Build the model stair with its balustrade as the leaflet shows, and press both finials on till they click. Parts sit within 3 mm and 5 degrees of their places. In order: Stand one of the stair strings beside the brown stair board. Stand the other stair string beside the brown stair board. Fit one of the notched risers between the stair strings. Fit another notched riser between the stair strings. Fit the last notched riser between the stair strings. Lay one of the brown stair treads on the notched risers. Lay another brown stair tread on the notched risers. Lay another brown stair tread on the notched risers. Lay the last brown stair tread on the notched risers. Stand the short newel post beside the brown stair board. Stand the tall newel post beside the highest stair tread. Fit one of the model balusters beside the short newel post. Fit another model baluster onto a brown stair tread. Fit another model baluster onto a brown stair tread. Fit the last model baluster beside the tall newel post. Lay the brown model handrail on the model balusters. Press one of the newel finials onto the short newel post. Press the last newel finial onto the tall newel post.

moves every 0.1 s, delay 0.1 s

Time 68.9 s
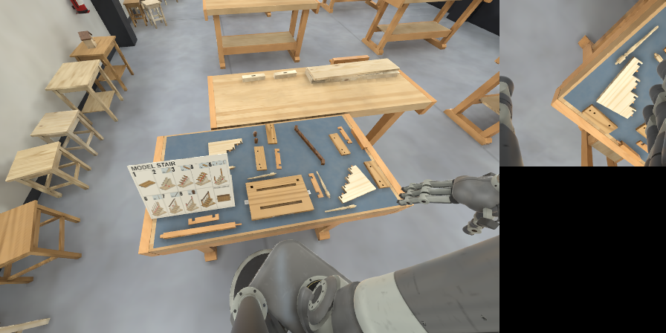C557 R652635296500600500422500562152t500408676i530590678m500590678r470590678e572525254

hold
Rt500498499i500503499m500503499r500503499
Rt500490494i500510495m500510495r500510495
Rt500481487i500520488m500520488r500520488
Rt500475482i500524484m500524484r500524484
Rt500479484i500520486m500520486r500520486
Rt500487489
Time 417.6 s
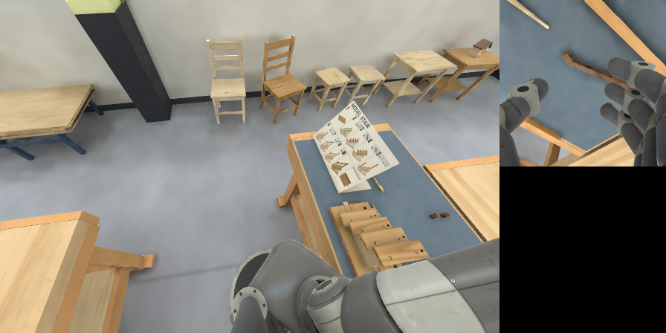C557 R698660241502599485567509573059t500452676i530533678m500534678r470534678e610544257

R530510469499487502500t500512500
R529512465499487502500t500507500i500499500m500499500r500501500
R528512463500487502500i500497500m500497500r500498500
R525513461501487503500t500503500i500499500m500499500r500500501
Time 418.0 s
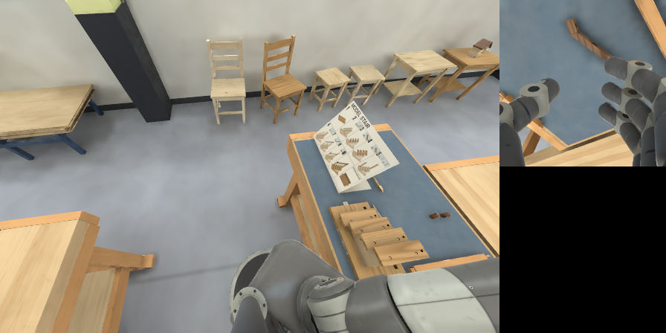C557 R711665226500599485551513585047t500461676i530532678m500532678r470532678e623553249

R523514460501488503500t500504500i500498500m500498500r500498500
R521515459502488502500t500510498i500496499m500496499r500496499
R518516458502488501500t500502500i500500499m500499500r500499500
R515516457502489501500t500501500i500502500m500501500r500501500
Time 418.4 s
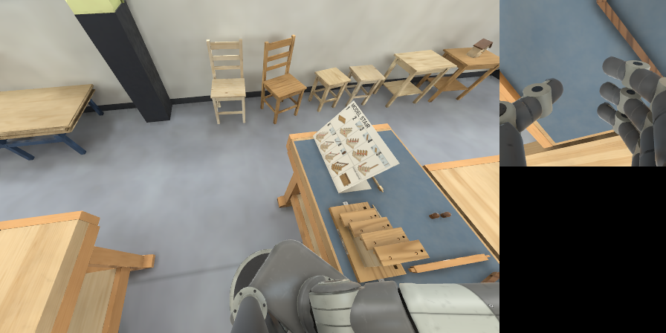C557 R720672208498599487533513594038t500468675i530529677m500529678r470529678e632564237

R513515457502490501500
R510514458502490501500
R507514460502490501500
R505514459503491500500m500501500
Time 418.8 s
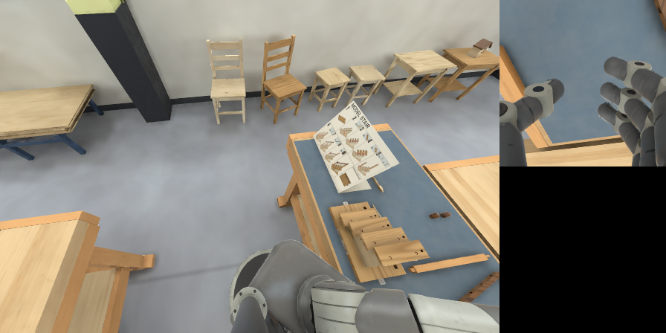C557 R725678190497599490517510598041t500466676i530531678m500531678r470531678e638575224

R503515456503491500500
R501516454503491500500
R499516454503492500500
R496515456503492499500
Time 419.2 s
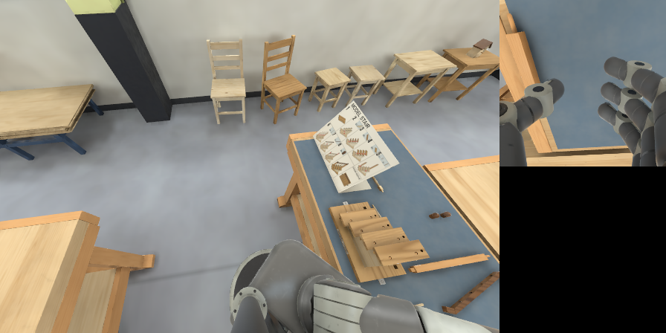C557 R725685170497600495504505600042t500466676i530531678m500531678r470531678e640586209

R494514457503492499500
R493513459502493499500
R492514463502494498500
R493513471502495498500
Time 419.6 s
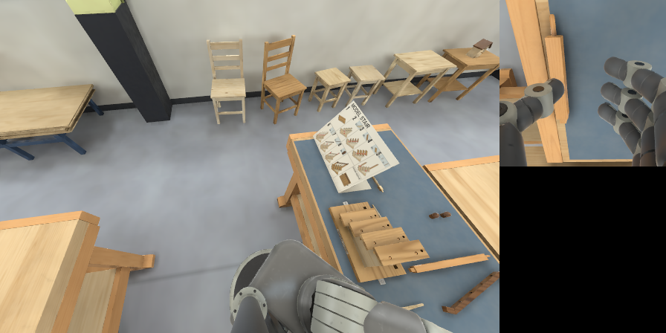C557 R722692152499600499493501600042t500466676i530531678m500531678r470531678e638595196

R494513478501497499500
R496512485500498500500
R498512491500498500500
R499508495500499499500
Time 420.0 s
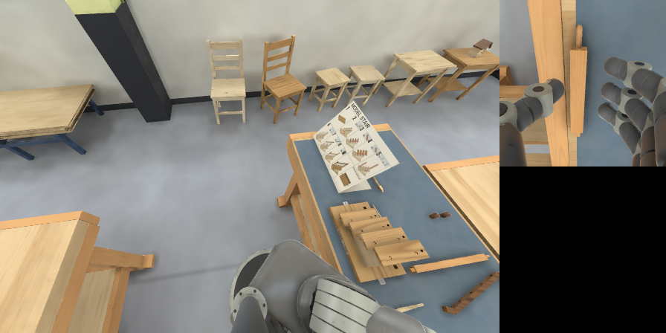C557 R720697145499600500488500599042t500466676i530531678m500531678r470531678e637602191

R499506498
hold
hold
hold
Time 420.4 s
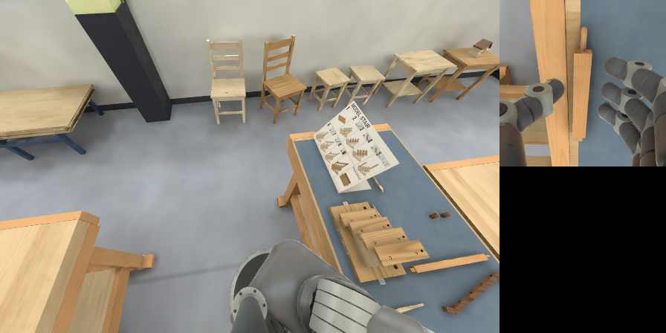C557 R720699144500600500488500599042t500466676i530531678m500531678r470531678e637603191

hold
R500503501
R501507501
R502512501
R502515501
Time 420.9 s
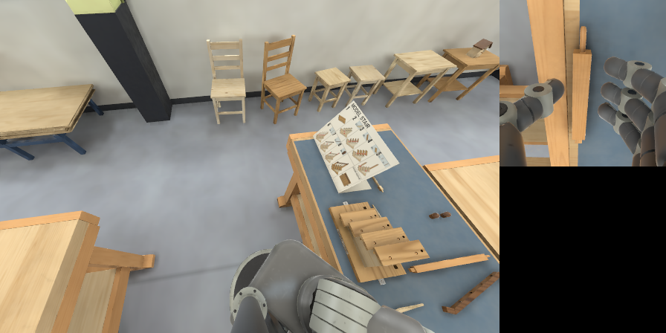C557 R721701144500600500488500599042t500466676i530531678m500531678r470531678e638605191

R501516501
R501515501
R500514500
R500512500
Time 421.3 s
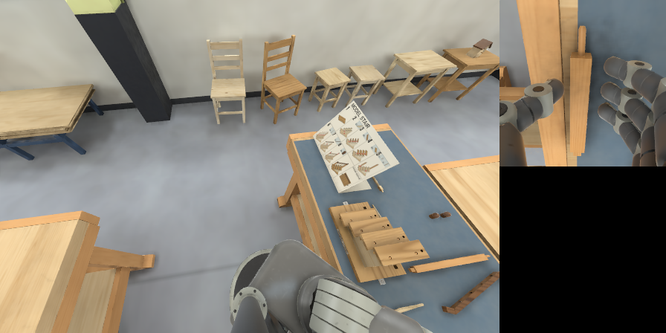C557 R721708145500600500488500599042t500466676i530531678m500531678r470531678e638611190

R500508500
R500504500
R500502500
hold
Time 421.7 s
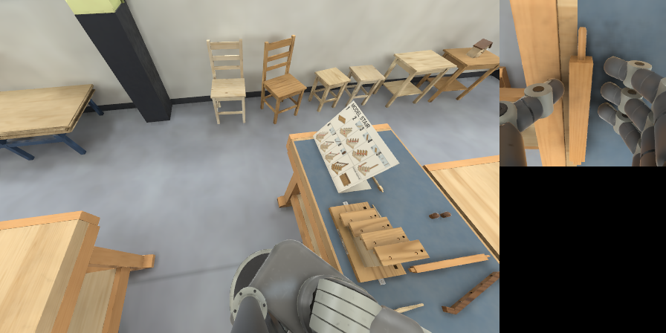C557 R721711145500600500488500599042t500466676i530531678m500531678r470531678e638613190

hold
Rt500504500i500496500m500496500r500496500
Ri500495500r500495500
Rt500504500m500496500
Rt500504500i500495500m500496500r500495500
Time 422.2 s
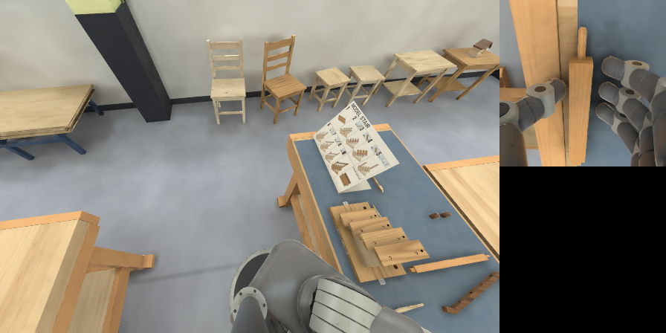C557 R721711145500600500488500599035t500470676i530527678m500528678r470527678e638613190

Rt500504500i500495500m500496500r500495500
Rt500504500i500495500m500496500r500495500
Rt500504500i500495500m500496500r500495500
Rt500504500i500495500m500496500r500495500
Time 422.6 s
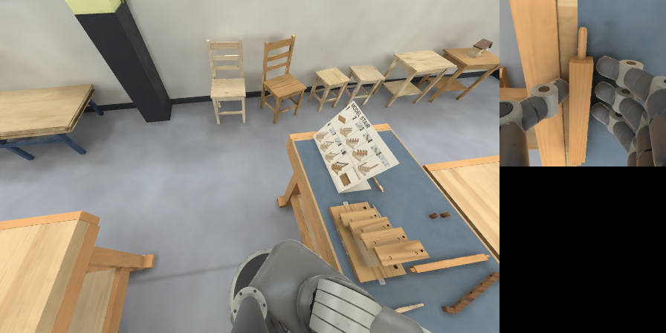C557 R721711145500600500488500599026t500474675i530522678m500524678r470522678e638613190

Rt500504500i500495500m500496500r500495500
Rt500499500i500495500m500496500r500499500
Ri500501500m500496500
Ri500501500m500495500r500501500
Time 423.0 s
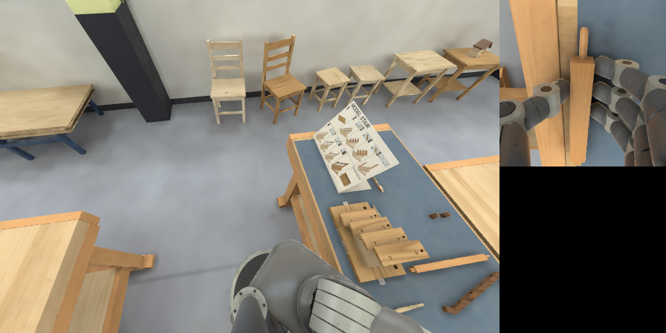C557 R721711145500600500488500599022t500474676i530519678m500519678r470520678e638613190

Rm500499500
Rt500511497i500493498m500496498r500494498
Rt500522492i500487496m500491496r500488496
Rt500529487i500483494m500486494r500484494
Rm500485494
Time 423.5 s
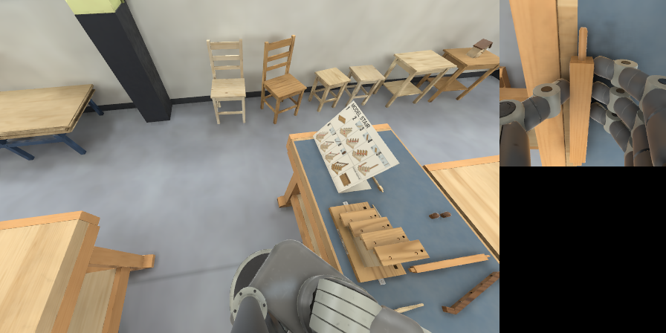C557 R721711145500600500488500599018t500476675i530518678m500518678r470518678e638613190

Ri500484494r500485494
hold
hold
R499495500
R499490501500499500500
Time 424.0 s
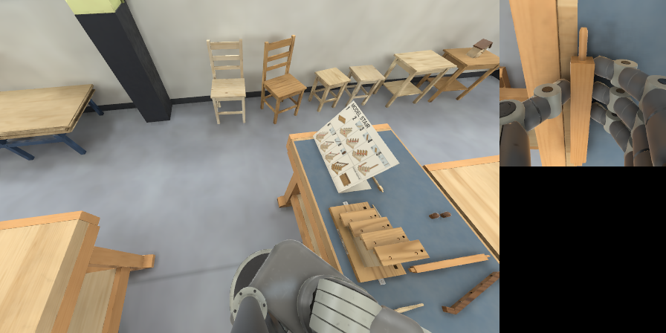C557 R721711145500600500488500599018t500477675i530518678m500518677r470518678e638612190

R499481503500499501500
R498474508499498502500
R496467517498496505500
R493462527496495508500
